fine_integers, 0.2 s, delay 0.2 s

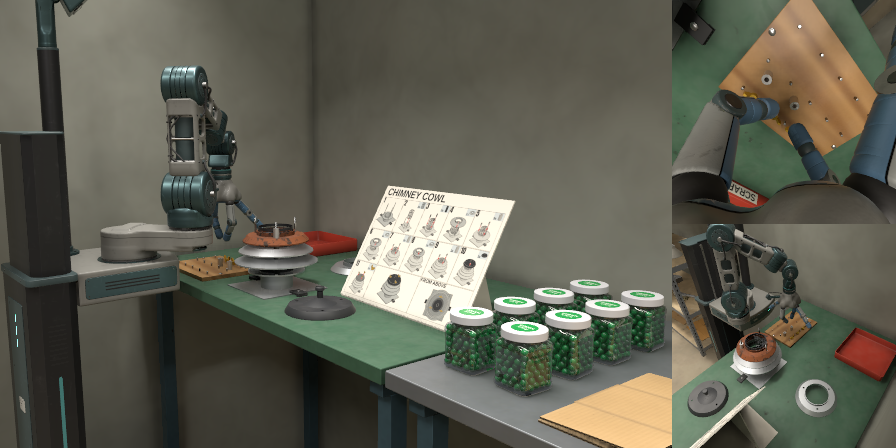R 358 47 109, 0 1 -100, 2 100 1, 21, tips 0 -20 157, 122 0 140, 0 20 157, -122 0 140. Base. Camera -610 -1707 437, 61 78 -15, 78 -62 -1
35781,4736,10949,378,31386,102,2139,0,-2022,15729,12177,0,13992,0,2017,15711,-12223,0,13970,0,0,0

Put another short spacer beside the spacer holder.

35314,-2884,18432,2078,31360,17,2155,0,-2030,15727,12335,0,13838,0,1955,15711,-12311,0,13895,-5,0,-2
